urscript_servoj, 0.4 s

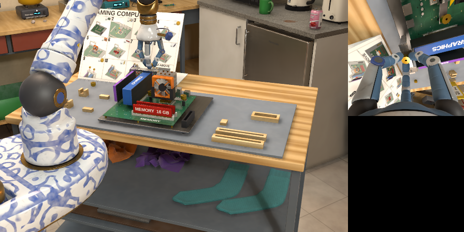R joints -16 43 2 66 -1 71 -137, 608 171 130, 0 0 -100, -91 42 0, 14, tips 0 -15 146, 13 7 146, -13 8 146. Torso joints 569. Base. Camera -476 -910 638, 67 60 -43, 66 -75 -2
servoj([-0.2836, 0.7509, 0.0352, 1.1461, -0.0252, 1.2477, -2.3864])
rq_move(229)
set_thumb([0.000, -0.015, 0.146])
set_index([0.013, 0.007, 0.146])
set_middle([-0.013, 0.008, 0.146])
set_torso([0.569])
set_base([0.000, 0.000, 0.0000])

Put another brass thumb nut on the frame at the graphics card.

servoj([-0.2832, 0.7560, 0.0360, 1.1511, -0.0260, 1.2373, -2.3857])
rq_move(255)
set_thumb([0.000, -0.007, 0.142])
set_index([0.004, 0.001, 0.141])
set_middle([-0.004, 0.001, 0.141])
set_base([0.000, 0.000, -0.0001])
